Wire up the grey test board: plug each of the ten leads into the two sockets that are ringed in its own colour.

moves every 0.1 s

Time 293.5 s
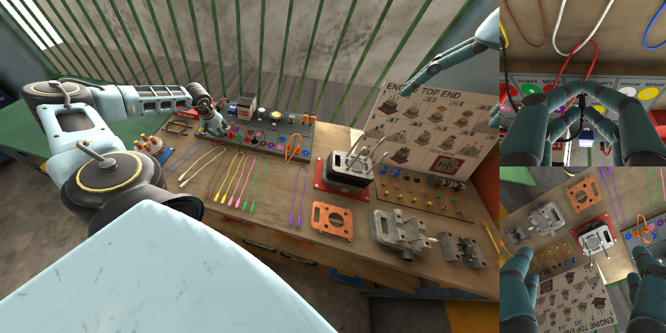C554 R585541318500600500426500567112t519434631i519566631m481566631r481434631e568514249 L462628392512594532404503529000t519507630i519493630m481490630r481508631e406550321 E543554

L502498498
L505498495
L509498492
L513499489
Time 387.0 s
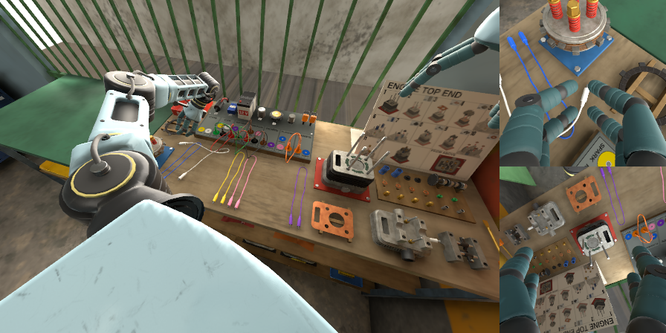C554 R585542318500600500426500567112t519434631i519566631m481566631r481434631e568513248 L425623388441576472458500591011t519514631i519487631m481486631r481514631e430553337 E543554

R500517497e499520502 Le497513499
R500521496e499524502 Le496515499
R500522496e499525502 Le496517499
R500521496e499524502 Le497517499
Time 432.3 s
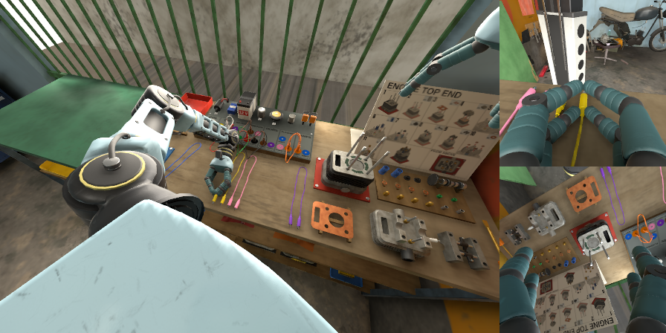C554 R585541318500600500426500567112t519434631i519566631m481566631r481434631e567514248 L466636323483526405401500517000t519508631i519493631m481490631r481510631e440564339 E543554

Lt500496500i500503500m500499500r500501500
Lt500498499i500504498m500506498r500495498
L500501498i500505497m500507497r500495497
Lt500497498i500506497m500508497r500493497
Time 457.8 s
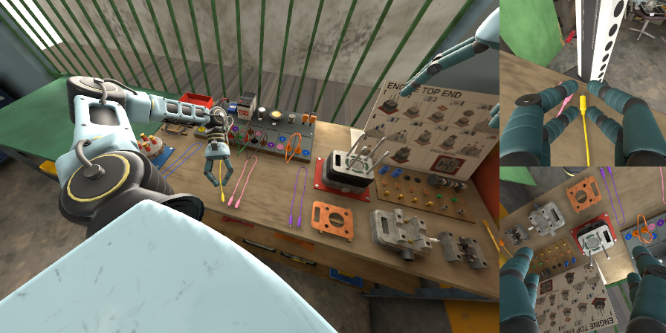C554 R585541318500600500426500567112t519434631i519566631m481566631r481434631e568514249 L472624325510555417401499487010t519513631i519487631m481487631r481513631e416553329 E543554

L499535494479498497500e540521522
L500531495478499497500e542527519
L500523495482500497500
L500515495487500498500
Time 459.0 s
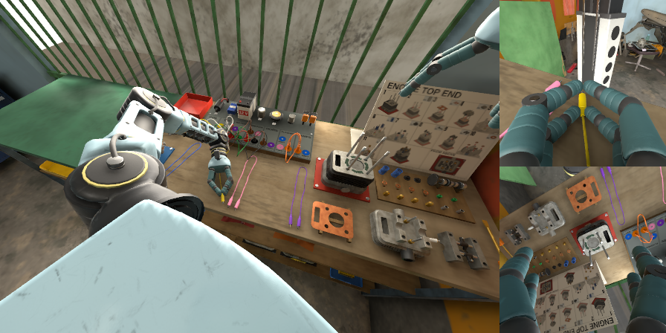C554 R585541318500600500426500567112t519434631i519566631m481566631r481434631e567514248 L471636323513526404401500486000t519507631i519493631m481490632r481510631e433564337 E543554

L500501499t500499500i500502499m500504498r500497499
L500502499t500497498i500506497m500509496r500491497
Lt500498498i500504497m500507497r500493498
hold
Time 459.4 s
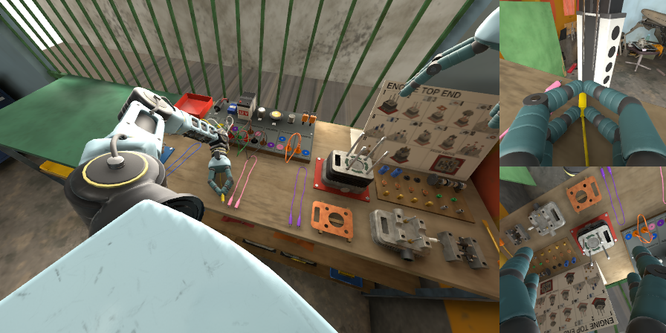C554 R585541318500600500426500567112t519434631i519566631m481566631r481434631e567514249 L471637323513526404401500486000t519507630i519494630m481490631r481509631e433564337 E543554

Lt500499499
hold
Li500503499
hold
L500501499
L500499499
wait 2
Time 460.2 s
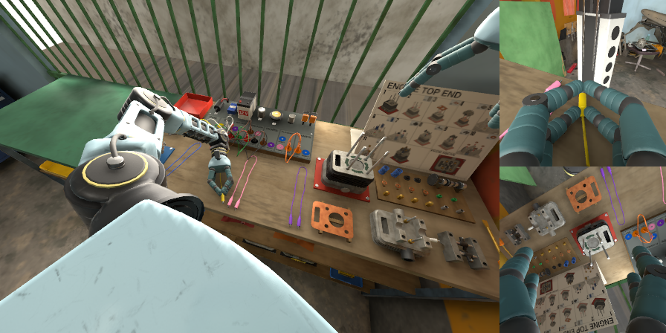C554 R585541318500600500426500567112t519434631i519566631m481566631r481434631e567514249 L472636323513526404401500486000t519507630i519494630m481490631r481509631e433564337 E543554

hold
L500499498
hold
hold
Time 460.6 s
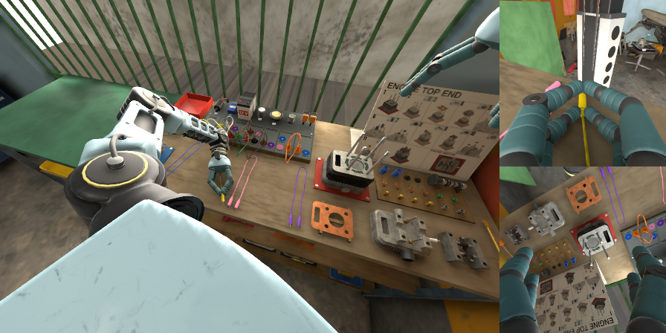C554 R585541318500600500426500567112t519434631i519566631m481566631r481434631e567514248 L472636323513526404401499486000t519507630i519494630m481491631r481509631e433563337 E543554

L500499499
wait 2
Lt500499500i500502499m500506498r500495498
Lt500501500i500499500m500502499r500499499
Lt500504501i500495501m500498500r500502500
Lt500505501i500493501m500497500r500503500
Lm500497500r500503500
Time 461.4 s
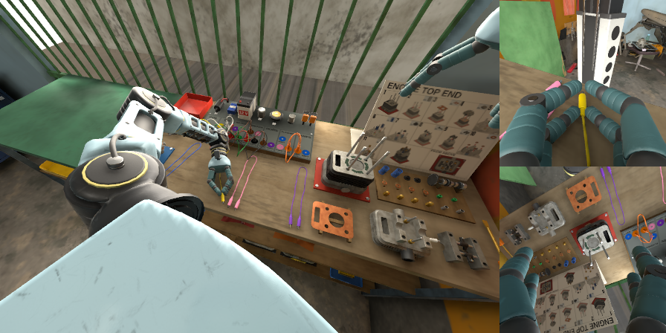C554 R585541318500600500426500567112t519434631i519566631m481566631r481434631e568514248 L472636323513526404401499486004t519511631i519490631m481489631r481511631e433563337 E543554

Li500497500m500497500
Lm500499500
hold
Lt500495500i500505500m500505500r500495500
hold
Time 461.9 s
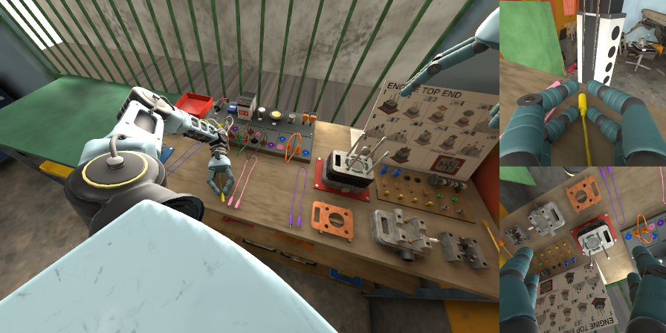C554 R585541318500600500426500567112t519434631i519566631m481566631r481434631e568514248 L472636323513526404401499486005t519510631i519489631m481489631r481511631e433563337 E543554

Lt500494500i500505500m500505500r500495500
Lt500495500i500505500m500501500r500499500
Lt500498499i500503498m500505498r500495498
Lt500496497i500508496m500510496r500490496
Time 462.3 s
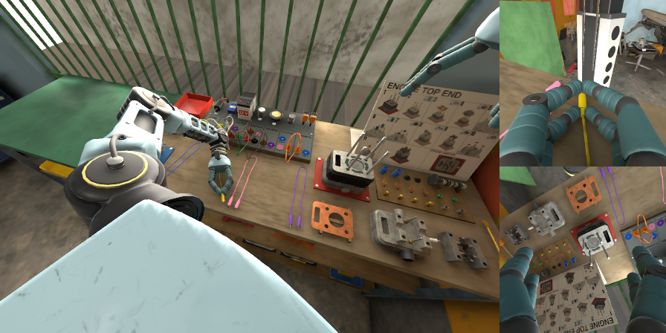C554 R585541318500600500426500567112t519434631i519566631m481566631r481434631e567514248 L472636323513526404401499486000t519506631i519493631m481490632r481509631e433563337 E543554

Lt500497497i500506496m500509496r500492496
Lt500499499i500503499m500505498r500495498
Lt500495498i500508497m500510496r500490496
Lt500492497i500512495m500514494r500486494
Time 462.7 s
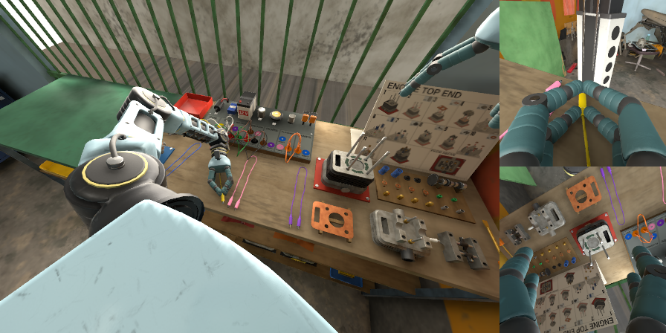C554 R585541318500600500426500567112t519434631i519566631m481566631r481434631e567514248 L472636323513526404401499486000t519506630i519494630m481491631r481509631e433563337 E543554

hold
L500500498
L500502498
hold
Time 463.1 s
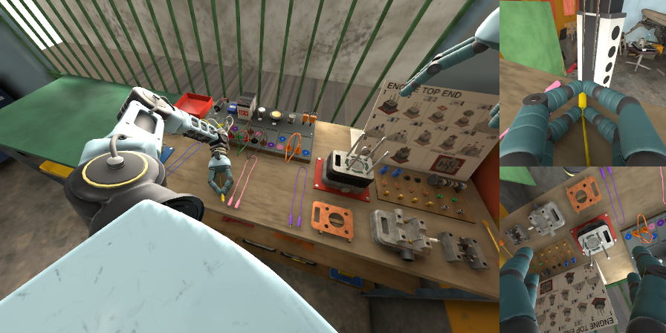C554 R585541318500600500426500567112t519434631i519566631m481566631r481434631e567514248 L472636323513526404401499486000t519506630i519494630m481492631r481508631e433564337 E543554

hold
hold
L500500499t500494497i500510495m500512494r500488494
L500499498t500495498i500508496m500511495r500489495
L500496498m500510496r500490496
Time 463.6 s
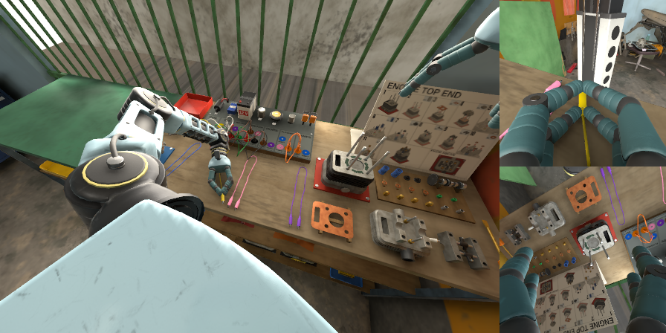C554 R585541318500600500426500567112t519434631i519566631m481566631r481434631e567514248 L472636323513526404401499486000t519506630i519494630m481492631r481509631e433564337 E543554

L500493499501500500500i500507497
L500487500502500500500t500496498m500509496r500491496
L501483501504500500500
L501486501i500506497
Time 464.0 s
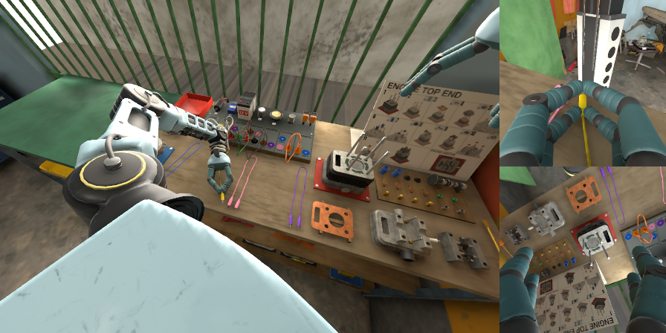C554 R585541318500600500426500567112t519434631i519566631m481566631r481434631e568514248 L472632323513529405401500486000t519506630i519494630m481491631r481509631e430561336 E543554

L501492500m500509496
hold
hold
Lt500496499r500492497
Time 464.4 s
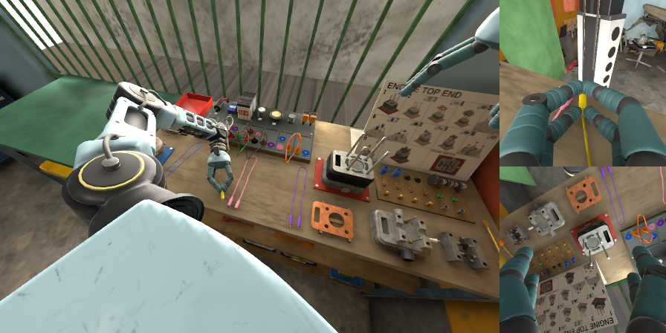C554 R585541318500600500426500567112t519434631i519566631m481566631r481434631e568514248 L472631323513529405401500486000t519506630i519494630m481491631r481509631e429560336 E543554

hold
L499491506505501501500
L498477519512503502500
L496467534521506502500t500496498
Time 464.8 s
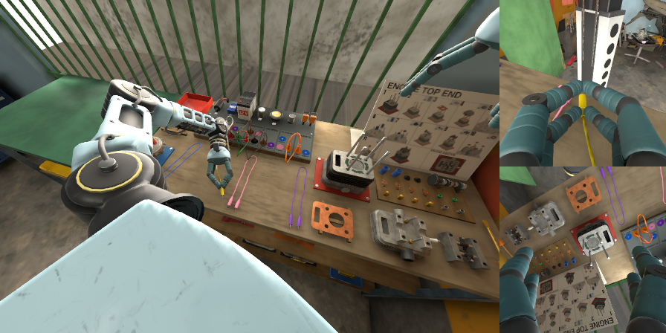C554 R585541318500600500426500567112t519434631i519566631m481566631r481434631e568514248 L471628327511537408401500488000t519506631i519494630m481492631r481509631e427558335 E543554

L495465544526507502500
L494468550530508502500
L494471553531509502500
L493474554532509501500
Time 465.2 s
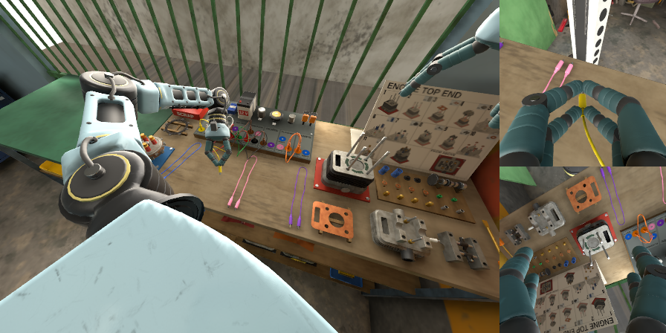C554 R585541318500600500426500567112t519434631i519566631m481566631r481434631e568514248 L470619342503562422400500496000t519506630i519494630m481492631r481509631e422552333 E543554

L492476554532509501500
L492479554533509500500
L492482555533510499500
L492486556533510497500
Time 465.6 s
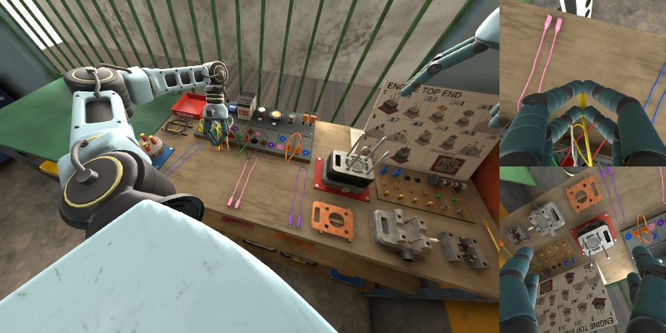C554 R585541318500600500426500567112t519434631i519566631m481566631r481434631e568514248 L467612362497586450400500506000t519506630i519494630m481492631r481509631e419549332 E543554

L491489557533510497500
L491493557534509496500
L491495557534509495500
L490498556533510494500
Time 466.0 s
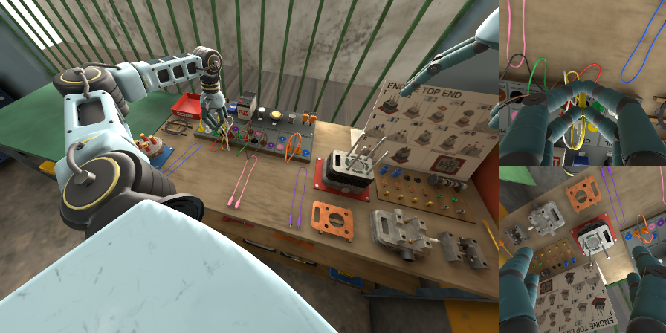C554 R585541318500600500426500567112t519434631i519566631m481566631r481434631e568514248 L464610382498599485401500516000t519506630i519494630m481492631r481509631e417548330 E543554

L490500557533510494500
L491502553530509494500
L492503546526507494500
L494502533519505495500
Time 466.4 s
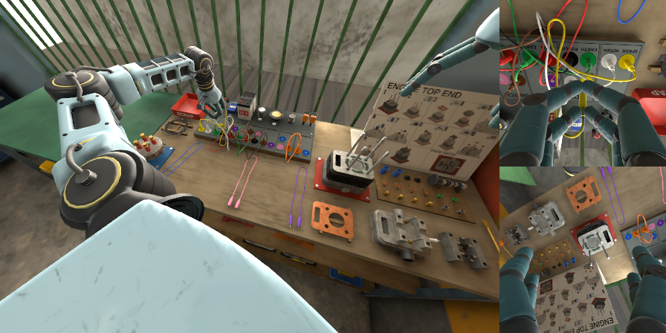C554 R585541318500600500426500567112t519434631i519566631m481566631r481434631e568514248 L460611403506597522404500527000t519506630i519494630m481492631r481509631e414549328 E543554

L497500518512503497500
hold
hold
hold
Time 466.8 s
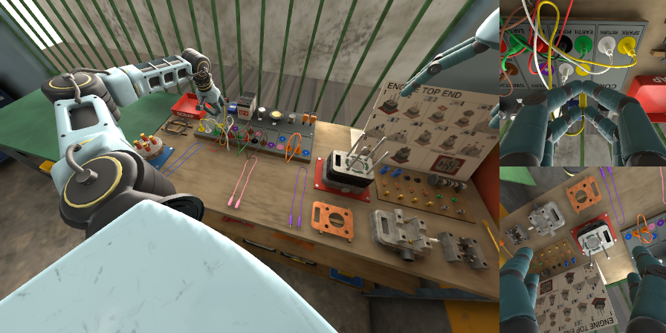C554 R586541318500600500426500567112t519434631i519566631m481566631r481434631e568514248 L460611406508595529404500529000t519506630i519494630m481492631r481509631e413549327 E543554

hold
hold
L500521498
L499540497
L500546498499500500500
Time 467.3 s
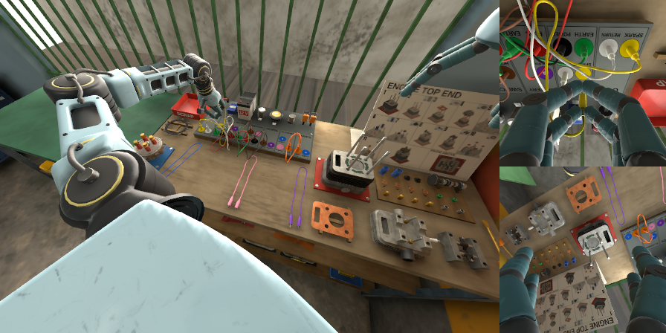C554 R585541318500600500426500567112t519434631i519566631m481566631r481434631e568514248 L460616406508595529404500529000t519506630i519494630m481492631r481509631e413550327 E543554

L500535500
L500522501
L500515500
L501510498497500501500
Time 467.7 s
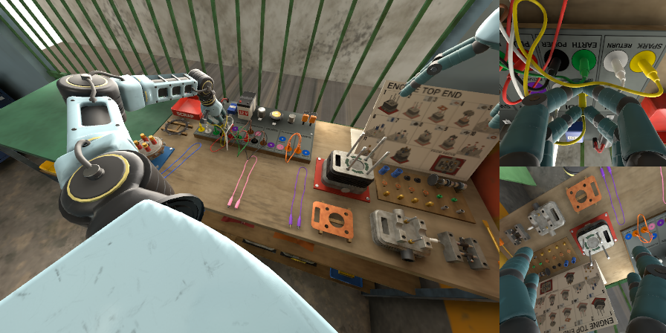C554 R585541318500600500426500567112t519434631i519566631m481566631r481434631e568514248 L460626407508596528404500529000t519506630i519494630m481492631r481509631e416551329 E543554

L502506497494500502500e514497510
Re499503502 L499505499488500504500m500508497e523496515
L497504501483500505500
L498502503481500506500
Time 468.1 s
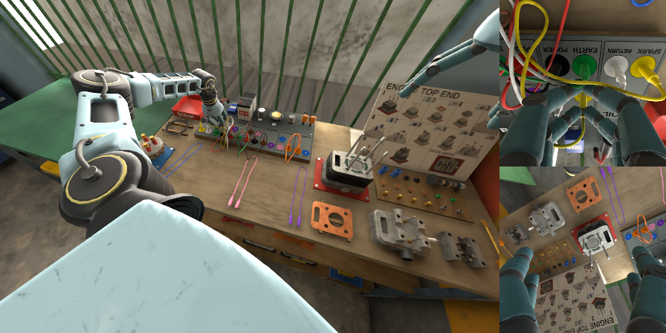C554 R586542318500600500426500567112t519434631i519566631m481566631r481434631e568514249 L460628407506598520404500529000t519506630i519494630m481492631r481509631e422551334 E543554

L500501503482500506500
L501501501487501504500
L501502500
hold
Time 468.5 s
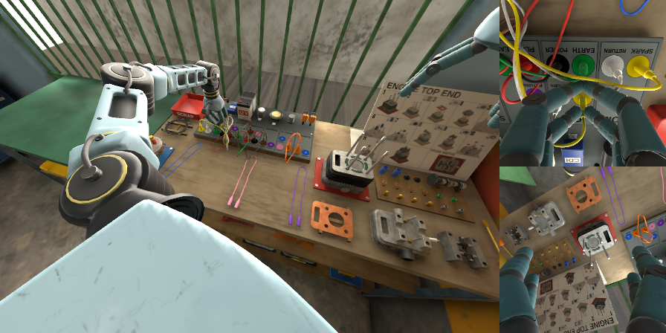C554 R585541318500600500426500567112t519434631i519566631m481566631r481434631e567514249 L460627408501600503404500529000t519506630i519494630m481492631r481509631e431550338 E543554

hold
hold
hold
L499504498494500502500i500507497m500509496r500491496
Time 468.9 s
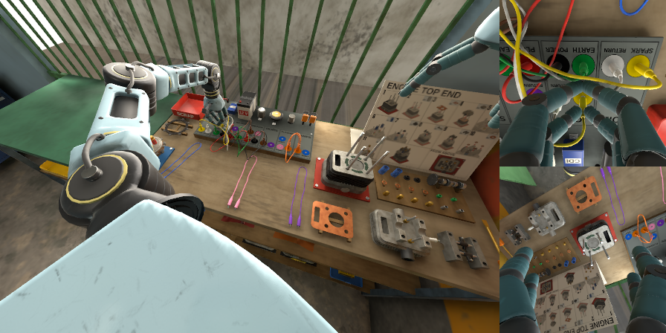C554 R585541318500600500426500567112t519434631i519566631m481566631r481434631e567514249 L460627408501600502404500529000t519506630i519494630m481492631r481509631e432550339 E543554

L499505499490500504500
L499507499487500505500
L500508499488500504500m500509497
L500510498
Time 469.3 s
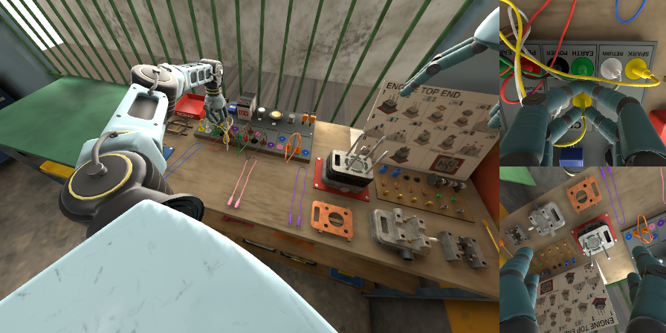C554 R585541318500600500426500567112t519434631i519566631m481566631r481434631e567514249 L460627408497599490404500529000t519506630i519494630m481492630r481509631e442553342 E543554

L500509498
hold
L499509498
hold
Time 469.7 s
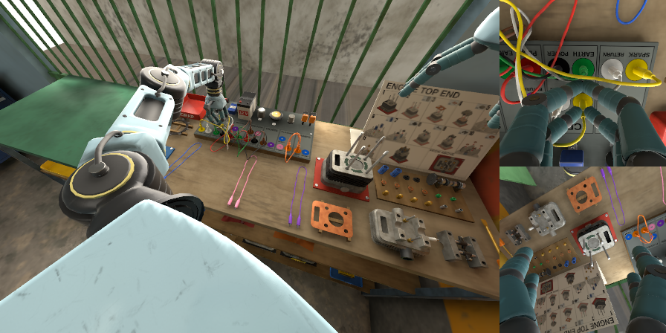C554 R585541318500600500426500567112t519434631i519566631m481566631r481434631e567514250 L460628409497599489404500529000t519506630i519494630m481492630r481509630e446554343 E543554

hold
hold
hold
L500500498
L501493497
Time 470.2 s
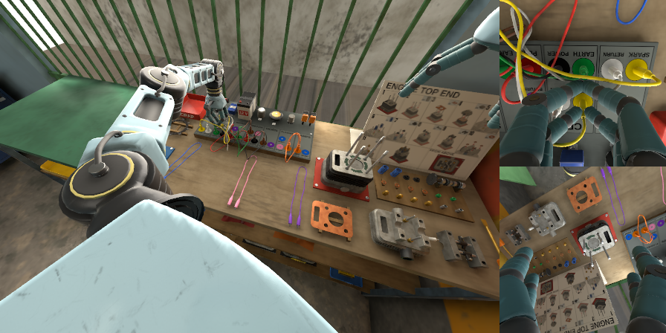C554 R585541318500600500426500567112t519434631i519566631m481566631r481434631e567514250 L460627409497599489404500529000t519506630i519494630m481492630r481510630e445554343 E543554

L501492498r500490497
Lt500495498i500508497m500510496r500489496
Lr500488496
Li500509496
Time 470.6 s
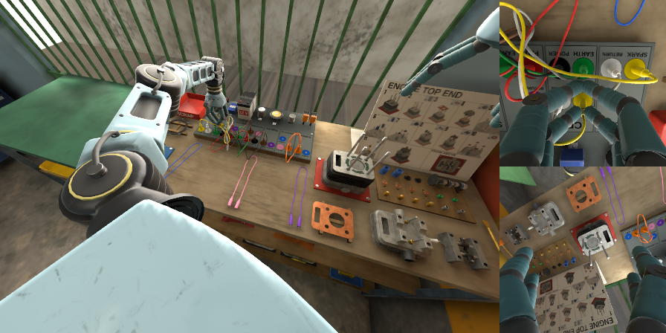C554 R585541318500600500426500567112t519434631i519566631m481566631r481434631e568514248 L460626407496599487404500529000t519506630i519494630m481492631r481509631e445553341 E543554

hold
Lr500489495
hold
Lt500498499i500505498m500507497r500492497
L500497497t500503500i500498500m500500499r500499499
Lt500507501i500494501m500495500r500503500
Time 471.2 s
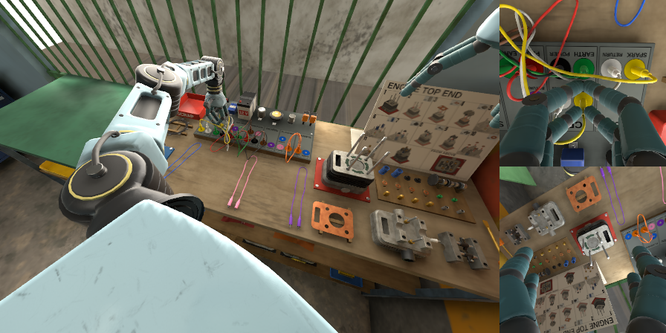C554 R585541318500600500426500567112t519434631i519566631m481566631r481434631e568514248 L460626407496599487404500529000t519508631i519493631m481491631r481510632e444553341 E543554

Li500493501m500495500r500504499
Li500493500
Li500495500
Li500496500
hold
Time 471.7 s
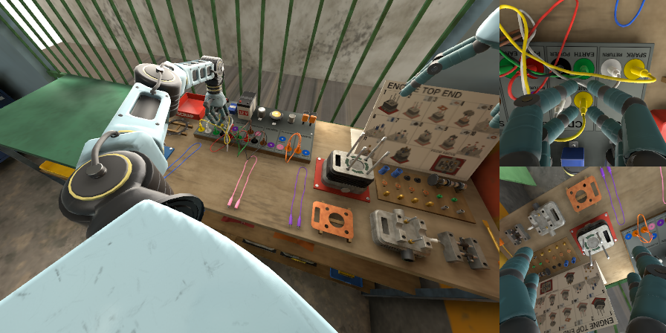C554 R585541318500600500426500567112t519434631i519566631m481566631r481434631e568514248 L460625407496599487404500529010t519512631i519486631m481487631r481513631e444552341 E543554

L500497498
L500494498i500498501
L500488498
L502481495i500500501
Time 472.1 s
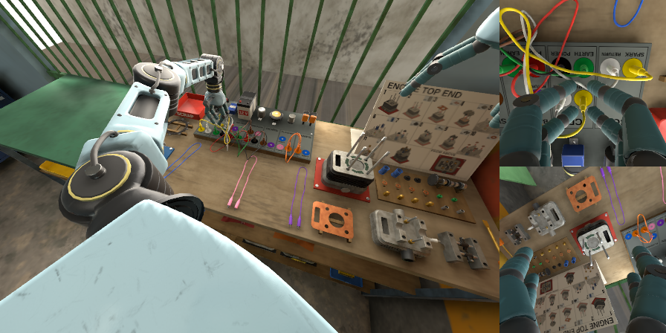C554 R585541318500600500426500567112t519434631i519566631m481566631r481434631e568514248 L460623407496599487404500529012t519513631i519485631m481487631r481513631e444552341 E543554

L509471485497500501500i500502500
L519464472494499502500
L528469459491499503500
L534480451489499504500
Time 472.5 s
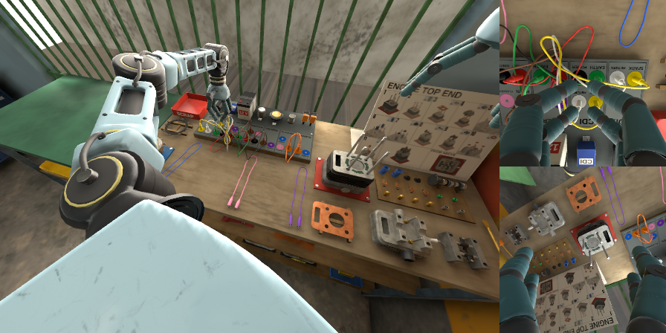C554 R585541318500600500426500567112t519434631i519566631m481566631r481434631e568514248 L467613399494598481404500529010t519513631i519486631m481487631r481513631e438547340 E543554

L537491446488499504500e497494499
L538497445487499504500e503494500
L539499444487499503500
L539500444486499503500
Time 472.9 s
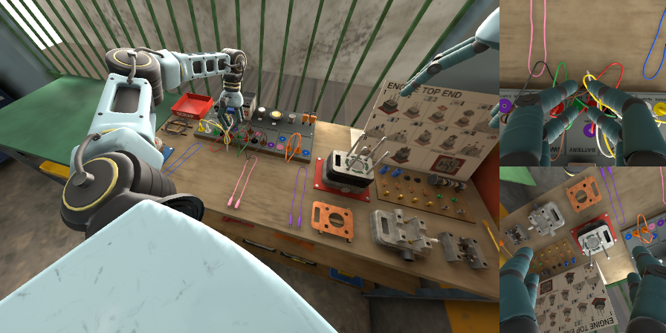C554 R585541318500600500426500567112t519434631i519566631m481566631r481434631e568514248 L479612381490594468404499528010t519513631i519486631m481487631r481513631e437544339 E543554

L539501444486499503500
L539502444486498503500
L539503444487498503500
L540504445487498503500
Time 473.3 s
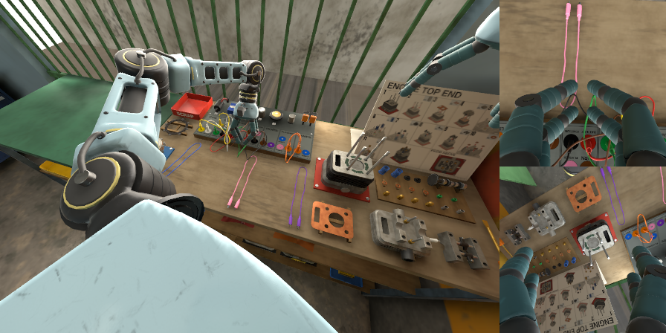C554 R585541318500600500426500567112t519434631i519566631m481566631r481434631e567514248 L492613362487588455403499526010t519513631i519486631m481487631r481513631e440545341 E543554

L540506445487499503500
L540507445486499503500
L539509445486499503500
L539510445487498503500e532508503
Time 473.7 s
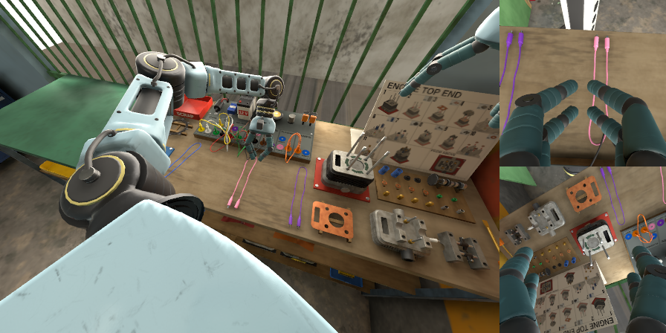C554 R585541318500600500426500567112t519434631i519566631m481566631r481434631e567514248 L504615347484581443403499526010t519513631i519486631m481487631r481513631e448547342 E543554

L539511445487498503500
L539512445487498503500
L539512445487498503500
L539513445487498502500
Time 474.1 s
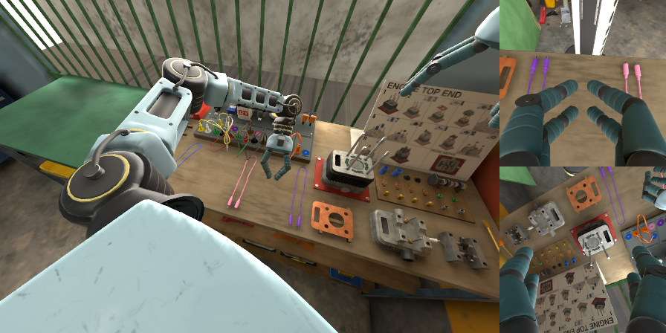C554 R585541318500600500426500567112t519434631i519566631m481566631r481434631e567514248 L517618329482571432403499524010t519513631i519486631m481487631r481513631e459550343 E543554

L539513445487499502500
L538513446487498502500
L534511452489499502500
L528509460491498502500
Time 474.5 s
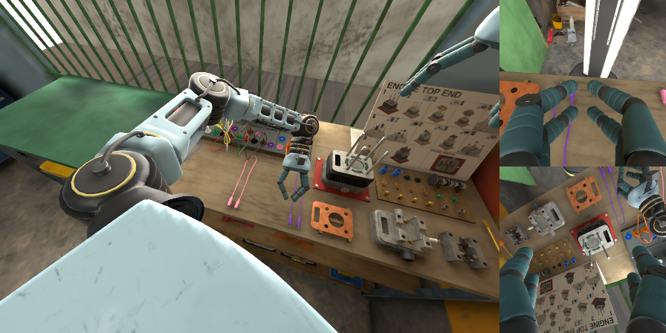C554 R585541318500600500426500567112t519434631i519566631m481566631r481434631e567514248 L530623310481559422403499523010t519513631i519486631m481487631r481513631e471557341 E543554

L518506474494499501500
L509503486
hold
hold
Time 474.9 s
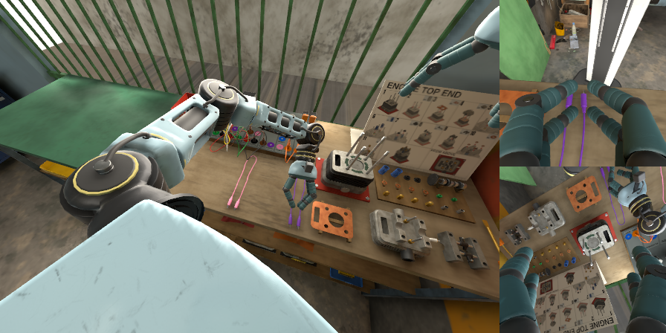C554 R585541318500600500426500567112t519434631i519566631m481566631r481434631e567514248 L534624305481556419403499523010t519513631i519486631m481487631r481513631e476560339 E543554

hold
hold
L498506497497498501500
L497513495493496501500
L495519494490494502500
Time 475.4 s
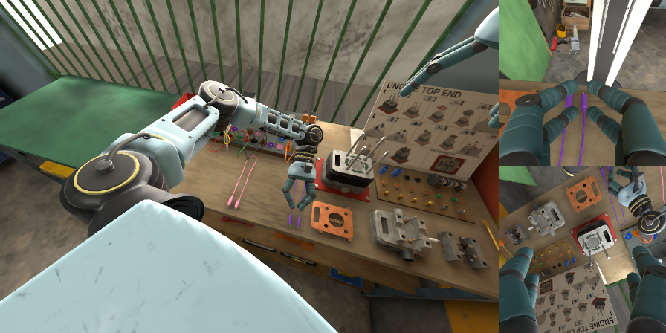C554 R585541318500600500426500567112t519434631i519566631m481566631r481434631e567514248 L533625305482553417402499521010t519513631i519486631m481487631r481513631e475562339 E543554

L495521493489494502500
L495523494485496503500
L497523495482498503500
L498519496483499503500
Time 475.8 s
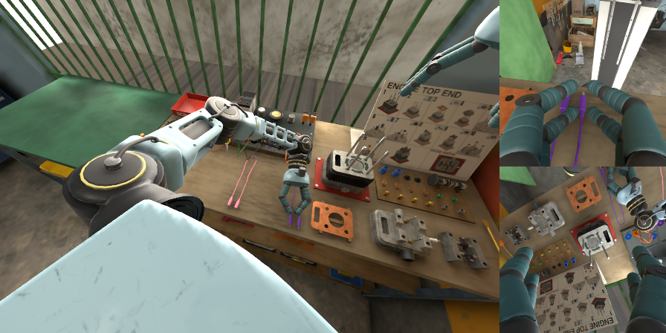C554 R585541318500600500426500567112t519434631i519566631m481566631r481434631e567514248 L532632303485541410401499516010t519513631i519486631m481487631r481513631e478571336 E543554

L498513496486500502500
L498506497492500501500
hold
L499500498
